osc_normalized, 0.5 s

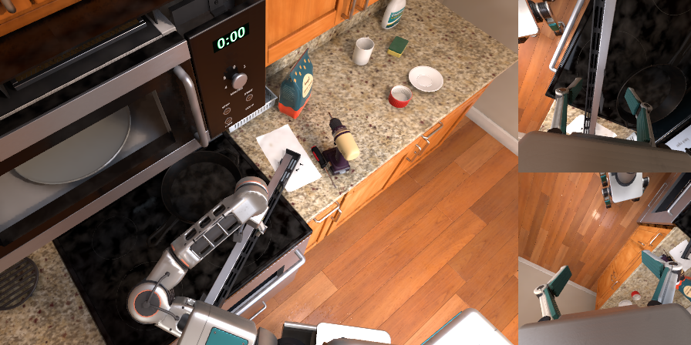R 453 -289 530, 0 0 -100, 0 100 0, 144. L 439 456 180, 7 12 -99, 38 91 14, 95. Camera 58 347 1276, 46 7 -89, 13 -99 -1

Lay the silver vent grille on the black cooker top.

[0.000, 0.000, 0.000, 0.000, 0.000, 0.000, -1.00, -0.030, -0.015, -0.329, -0.134, 0.078, 0.067, -0.31]
